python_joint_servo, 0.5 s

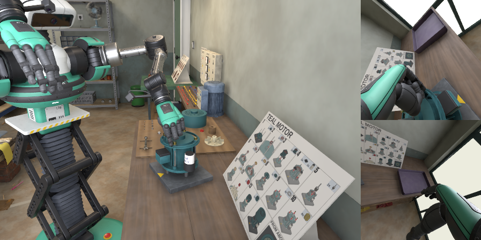R joints 109 61 -70 114 -99 95 -129, 461 -212 424, 0 0 -100, 100 0 0, 96, tips 15 -12 123, 21 106 124, 4 106 125, -13 107 122, -28 104 102. L joints 110 44 -117 103 67 -45 36, 556 130 171, 9 16 -98, -85 53 0, 0, tips 22 -44 80, 17 -50 125, 6 -44 74, -10 -40 66, -22 -38 59. Torso joints 308. Base. Camera 1042 -465 539, -56 75 -35, 80 60 0
right.servo_j([1.903, 1.059, -1.227, 1.984, -1.732, 1.655, -2.254])
right.gripper.move(0.096)
right.move_thumb(0.015, -0.012, 0.123)
right.move_index(0.021, 0.106, 0.124)
right.move_middle(0.004, 0.106, 0.125)
right.move_ring(-0.013, 0.107, 0.122)
right.move_little(-0.028, 0.104, 0.102)
left.servo_j([1.916, 0.774, -2.039, 1.797, 1.167, -0.782, 0.632])
left.gripper.move(0.000)
left.move_thumb(0.022, -0.044, 0.080)
left.move_index(0.017, -0.050, 0.125)
left.move_middle(0.006, -0.044, 0.074)
left.move_ring(-0.010, -0.040, 0.066)
left.move_little(-0.022, -0.038, 0.059)
torso.move(0.308)
base.move(0.000, 0.000, 0.000)

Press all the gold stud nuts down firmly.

left.servo_j([1.917, 0.784, -2.040, 1.802, 1.167, -0.779, 0.627])
left.move_thumb(0.021, -0.044, 0.081)
left.move_index(0.017, -0.048, 0.124)
left.move_middle(0.006, -0.044, 0.075)
